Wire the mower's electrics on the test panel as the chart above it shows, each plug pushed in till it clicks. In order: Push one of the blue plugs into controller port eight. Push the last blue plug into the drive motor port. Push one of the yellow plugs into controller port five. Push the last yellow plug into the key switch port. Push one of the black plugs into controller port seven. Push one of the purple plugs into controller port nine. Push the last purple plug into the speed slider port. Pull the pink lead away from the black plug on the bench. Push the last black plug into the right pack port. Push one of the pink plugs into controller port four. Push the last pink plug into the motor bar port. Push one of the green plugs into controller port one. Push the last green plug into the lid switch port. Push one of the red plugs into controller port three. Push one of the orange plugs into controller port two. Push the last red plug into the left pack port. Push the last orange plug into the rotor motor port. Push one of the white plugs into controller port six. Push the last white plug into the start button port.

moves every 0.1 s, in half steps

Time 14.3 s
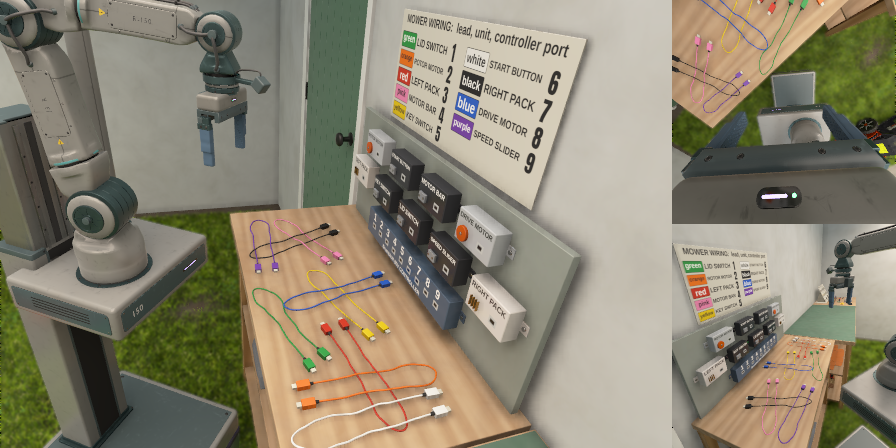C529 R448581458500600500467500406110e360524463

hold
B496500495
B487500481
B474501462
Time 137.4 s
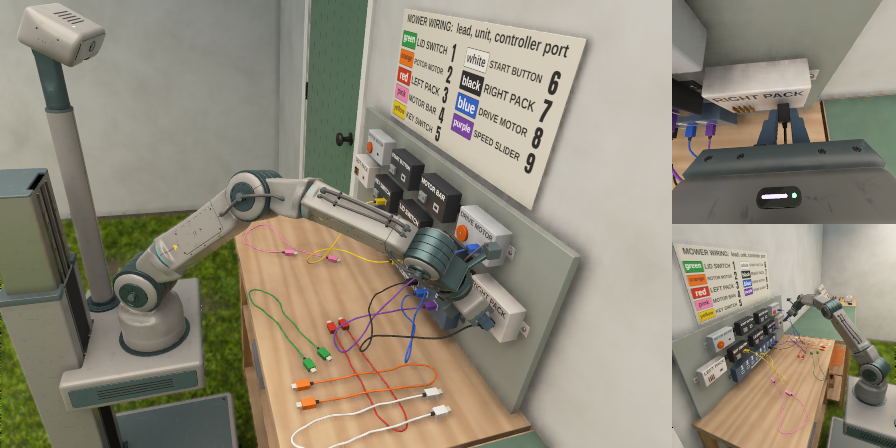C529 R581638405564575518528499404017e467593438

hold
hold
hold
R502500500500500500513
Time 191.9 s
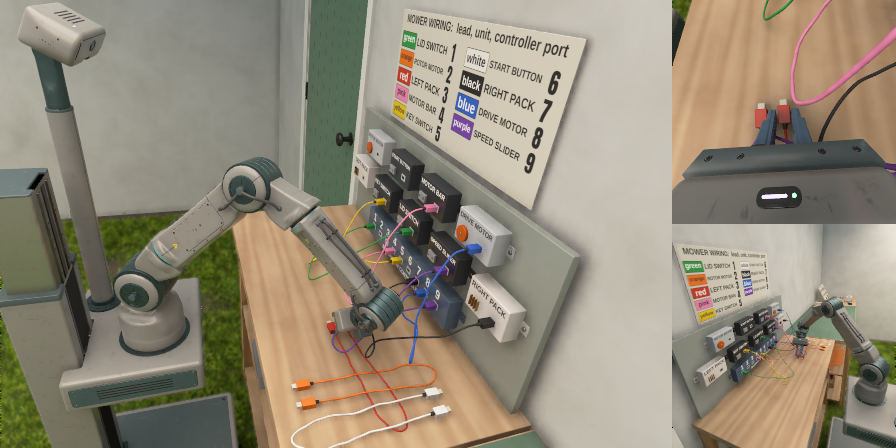C529 R518682449477574563594500534021e464590442

hold
hold
hold
R494490501
R485470504
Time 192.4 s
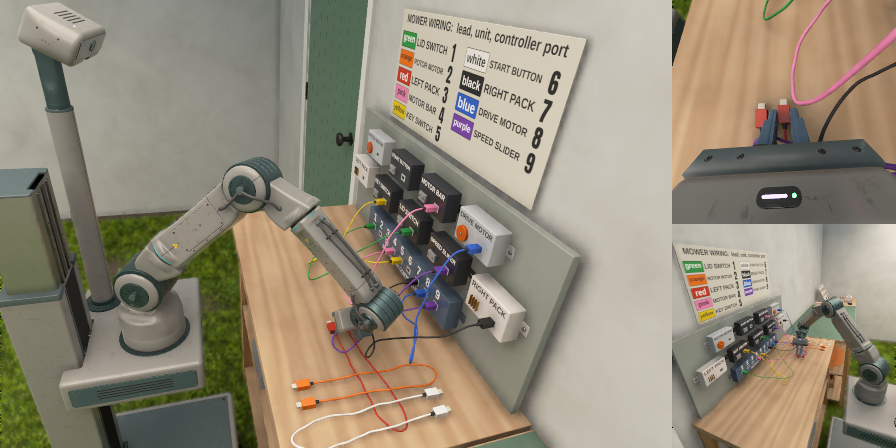C529 R517681449477574563594500534017e464589442

R463448507e457462516
R436432511
R416428523494506499500
R412432534484520496500
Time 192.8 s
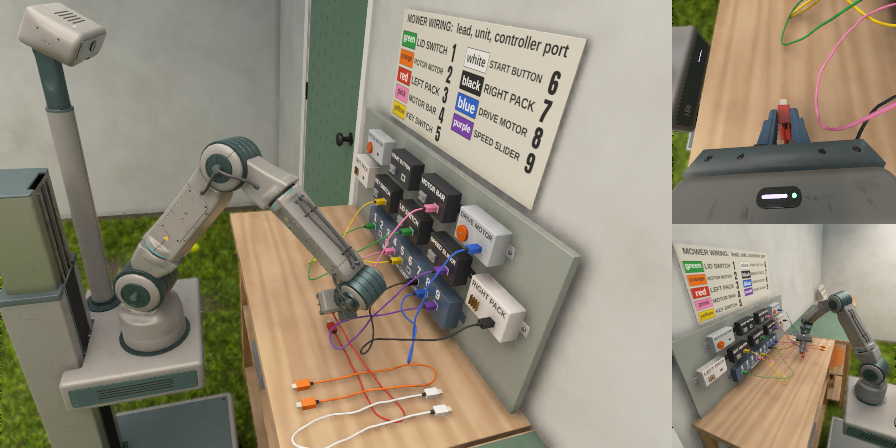C529 R506669452479575563595500532017e450578446

R423442548475534494500
R442454556466548495500
R461466561464556499500
R475472565465562501500
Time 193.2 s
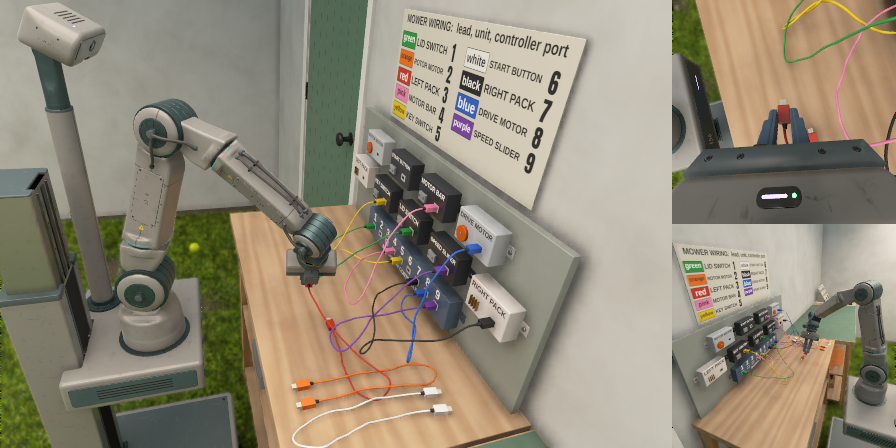C529 R494660461497586551600500506017e419566451

R486474571473566502500
R497476578481568503500
R510482586492570503500
R523488592502570498500
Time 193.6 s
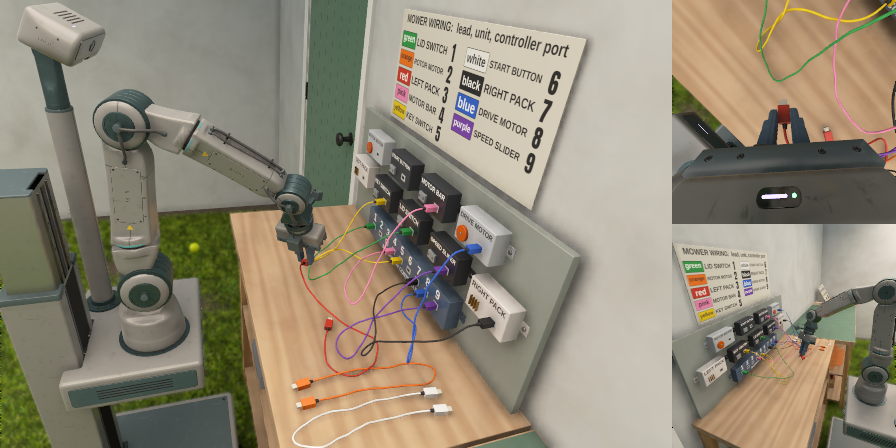C529 R492655479516594531589499455017e403564451

R537494594511570491500
R549500594518568484500
R557506583519560480500
R557508567517548478500
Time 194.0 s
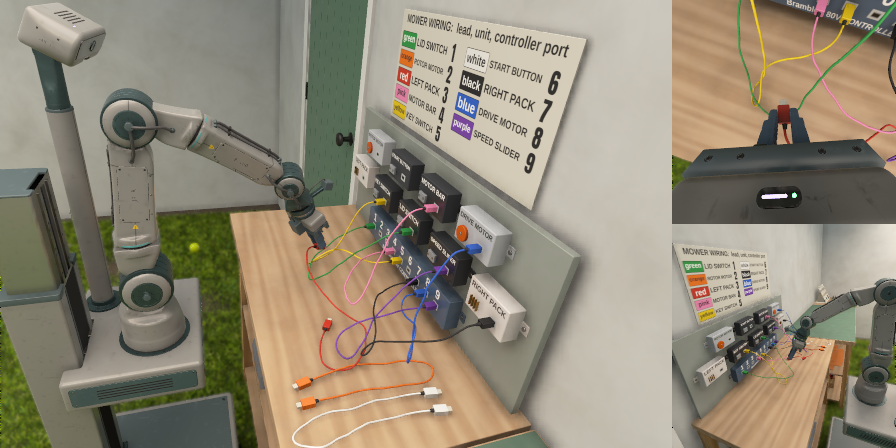C529 R501655497538588528560499420017e405564454

R557510554513538480500
R558512551511534479500
R566518550511530481500
R576522549509528481500e560516561
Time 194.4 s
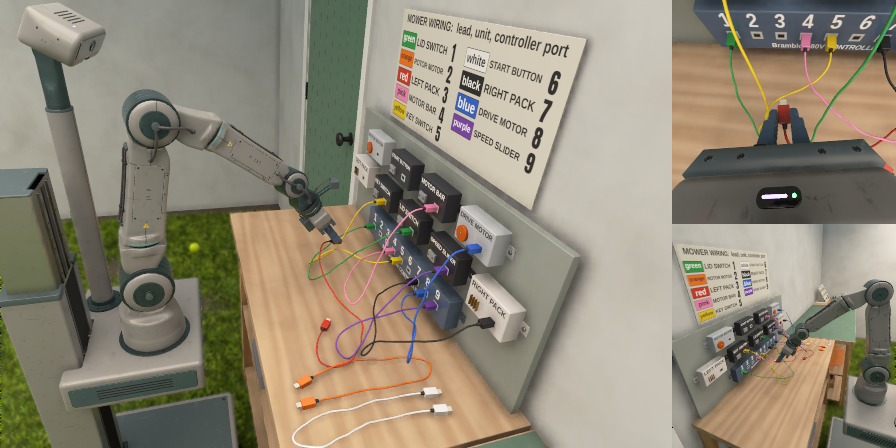C529 R513657508557579523538499408017e414565459

R588528549506524485500
R600534550
R603536541501506496500
R588528522
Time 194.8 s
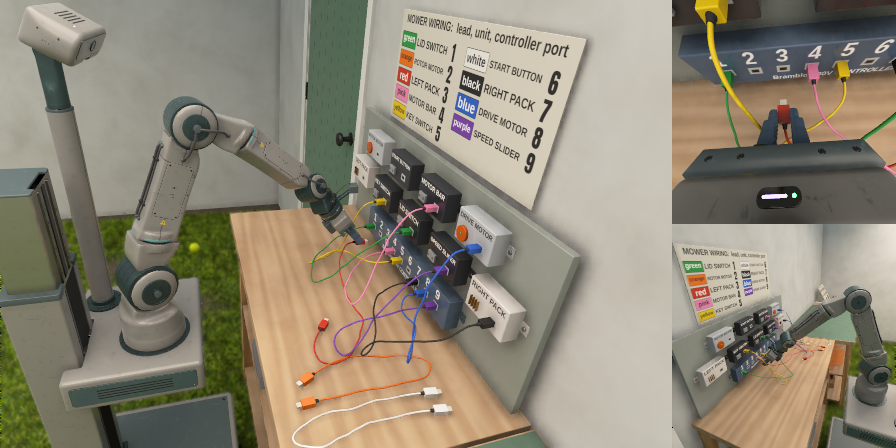C529 R532663519564575519529500404017e429571474

R561516513
R532508504
hold
hold
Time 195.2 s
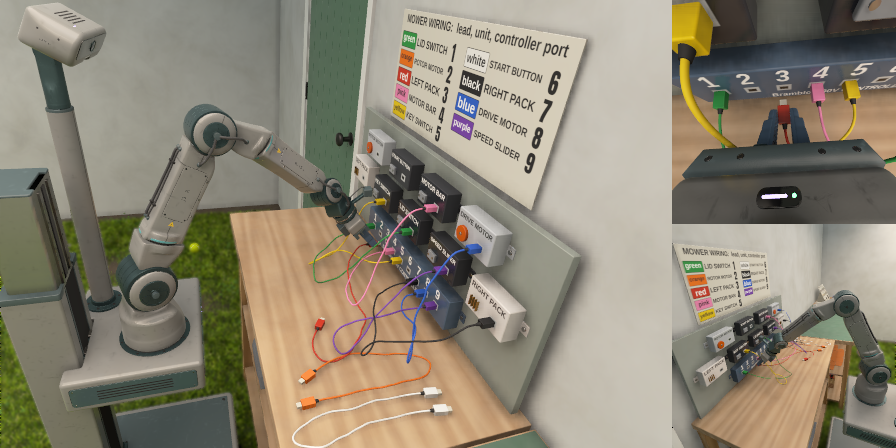C529 R540666521564574519528500404017e436574476

hold
hold
hold
hold
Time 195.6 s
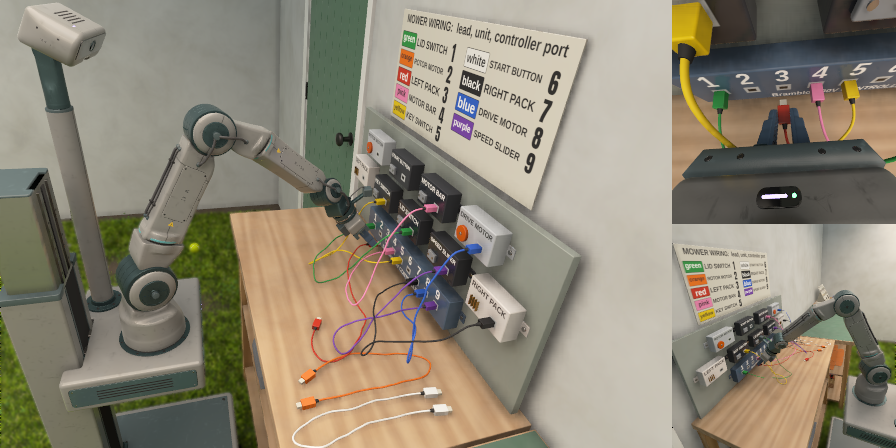C529 R540665521564574519528500404017e436574476

hold
hold
hold
R502500498
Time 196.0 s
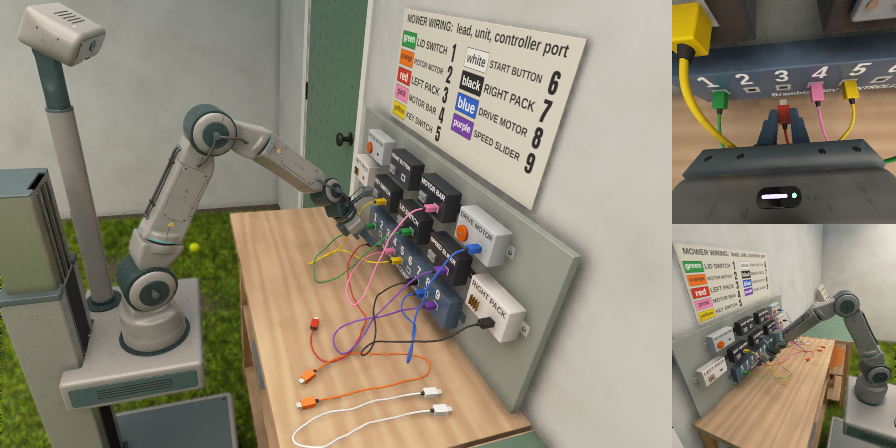C529 R540665521564574519528500404017e436574476

R504496499
R508492499
R510492501
R512494502
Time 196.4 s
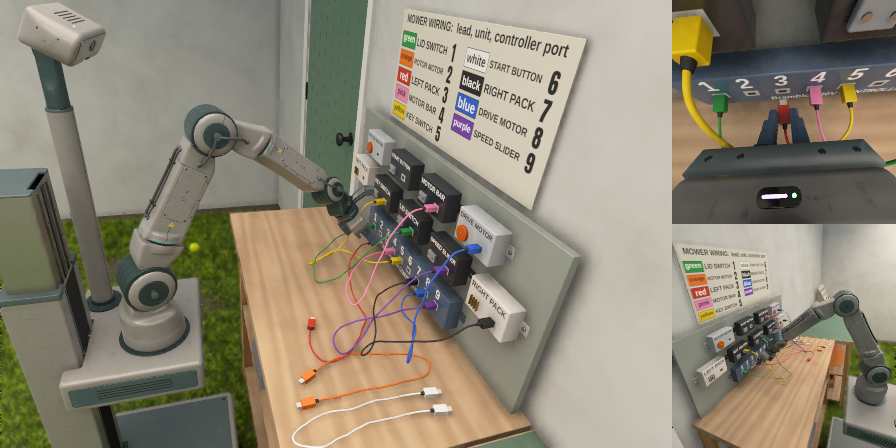C529 R541664521564574519528500404017e437574476

R512498502
R512498502
R512500502
R510502503
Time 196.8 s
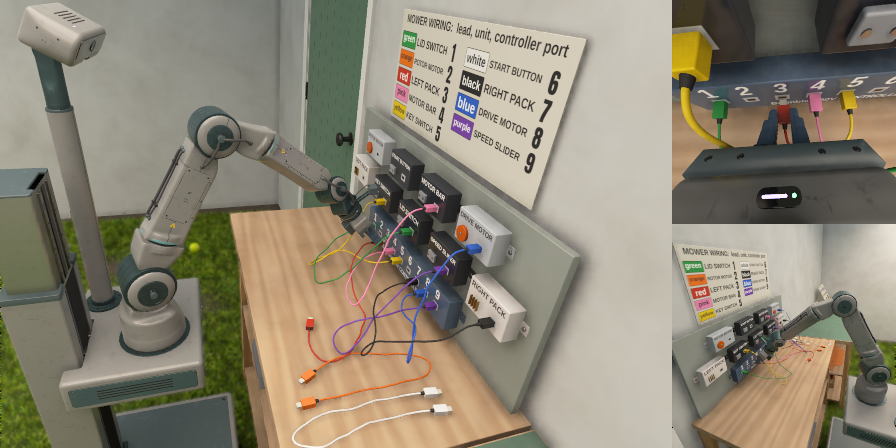C529 R543664521564574519528500404017e438575476

R506502503
R506502503
R506500501
R506502501
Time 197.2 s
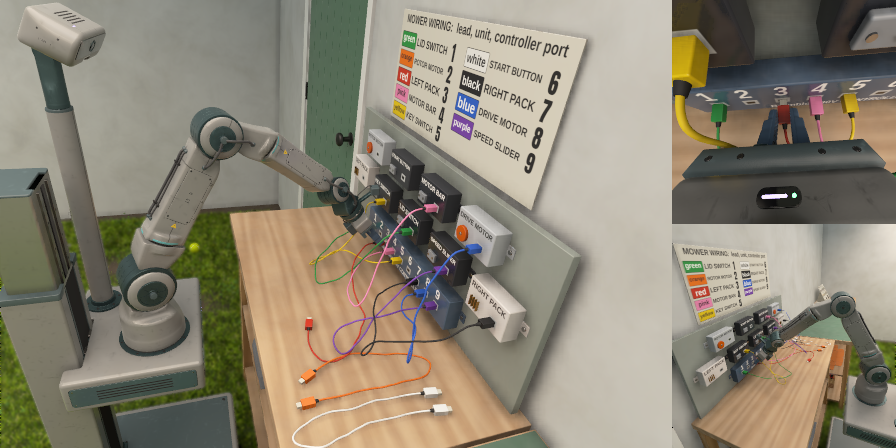C529 R545664521564574519528500404017e440576476

R506502501
R506502503
R500500500
hold
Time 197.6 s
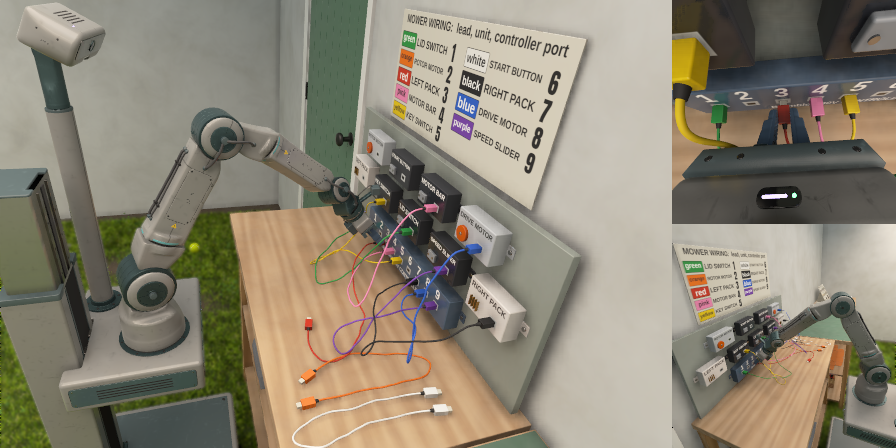C529 R545664522564574519528500404017e440576476

hold
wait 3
R502500500
R506500501
R510500501
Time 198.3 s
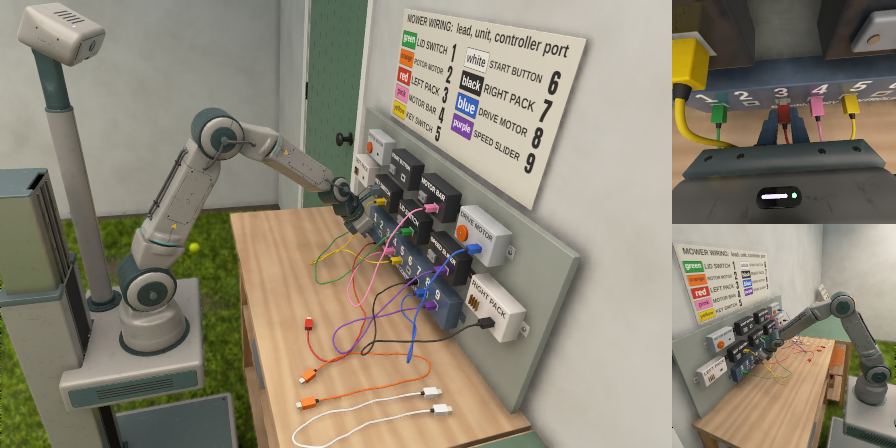C529 R545664522564575519528500404017e440576476

R512500502
R514500502
R516500502
R518500504
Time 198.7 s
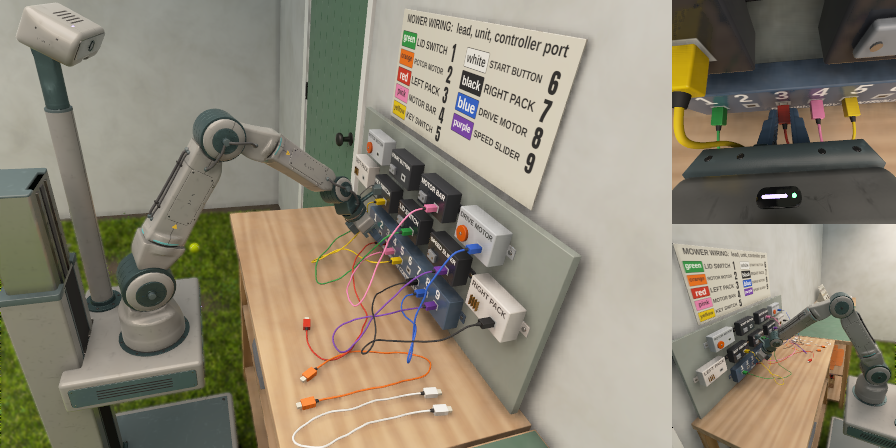C529 R546664522563575519528500404017e441577476

R520500505
R520500505
R516500502
R518500503
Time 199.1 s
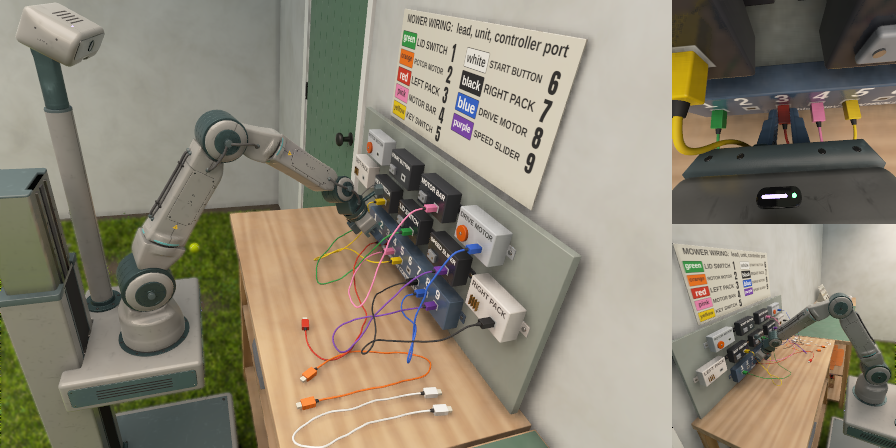C529 R547664522563575518528500404017e442577476

hold
hold
hold
hold
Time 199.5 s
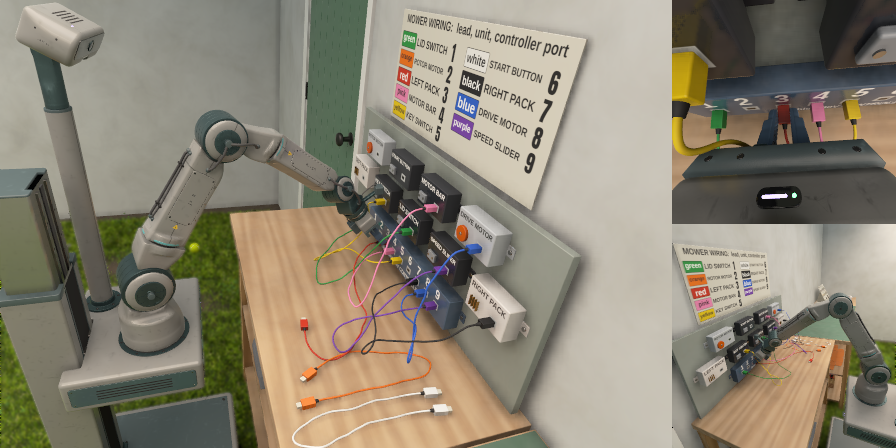C529 R547664522563576518528500404017e443577476

hold
hold
R504502501500500500500
hold
hold
